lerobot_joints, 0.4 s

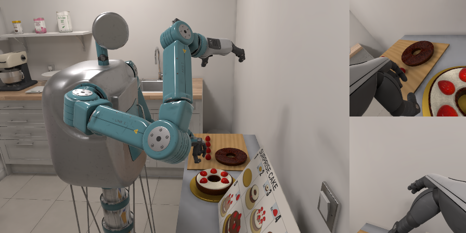R joints 80 31 -30 121 63 -87 86, 446 -56 560, 15 77 -62, 98 -3 20, 96, tips 15 -12 123, 21 106 124, 4 106 125. L joints 13 8 -44 113 -29 -115 102, 381 139 71, 20 -8 -98, -39 -92 0, 19, tips 17 -23 106, 17 -71 108, 7 -43 73. Torso joints 442. Base. Camera 381 -949 716, -10 93 -37, 100 9 -4
{"right_j1.pos": 79.7, "right_j2.pos": 31.1, "right_j3.pos": -30.4, "right_j4.pos": 120.7, "right_j5.pos": 63.2, "right_j6.pos": -86.5, "right_j7.pos": 86.3, "right_grip.pos": 100, "right_thumb_x.pos": 15.0, "right_thumb_y.pos": -12.0, "right_thumb_z.pos": 123.1, "right_index_x.pos": 21.2, "right_index_y.pos": 105.6, "right_index_z.pos": 124.3, "right_middle_x.pos": 4.0, "right_middle_y.pos": 106.3, "right_middle_z.pos": 125.3, "left_j1.pos": 12.9, "left_j2.pos": 7.7, "left_j3.pos": -44.3, "left_j4.pos": 112.9, "left_j5.pos": -28.7, "left_j6.pos": -115.2, "left_j7.pos": 101.9, "left_grip.pos": 20, "left_thumb_x.pos": 16.6, "left_thumb_y.pos": -22.7, "left_thumb_z.pos": 106.5, "left_index_x.pos": 16.7, "left_index_y.pos": -71.1, "left_index_z.pos": 108.1, "left_middle_x.pos": 6.6, "left_middle_y.pos": -43.3, "left_middle_z.pos": 73.0, "t1.pos": 442.1, "forward.pos": 0.0, "left.pos": 0.0, "turn_left.pos": 0.0}

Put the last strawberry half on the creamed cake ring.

{"right_j1.pos": 79.5, "right_j2.pos": 31.2, "right_j3.pos": -30.5, "right_j4.pos": 120.8, "right_j5.pos": 63.1, "right_j6.pos": -86.4, "right_j7.pos": 86.3, "right_grip.pos": 100, "right_thumb_x.pos": 15.0, "right_thumb_y.pos": -12.0, "right_thumb_z.pos": 123.1, "right_index_x.pos": 21.2, "right_index_y.pos": 105.6, "right_index_z.pos": 124.3, "right_middle_x.pos": 4.0, "right_middle_y.pos": 106.3, "right_middle_z.pos": 125.3, "left_j1.pos": 5.6, "left_j2.pos": 9.3, "left_j3.pos": -27.8, "left_j4.pos": 116.2, "left_j5.pos": -31.0, "left_j6.pos": -115.2, "left_j7.pos": 94.8, "left_grip.pos": 20, "left_thumb_x.pos": 16.5, "left_thumb_y.pos": -22.8, "left_thumb_z.pos": 106.5, "left_index_x.pos": 16.7, "left_index_y.pos": -71.0, "left_index_z.pos": 107.3, "left_middle_x.pos": 6.6, "left_middle_y.pos": -43.3, "left_middle_z.pos": 74.2, "t1.pos": 443.1, "forward.pos": 0.0, "left.pos": 0.0, "turn_left.pos": 0.0}
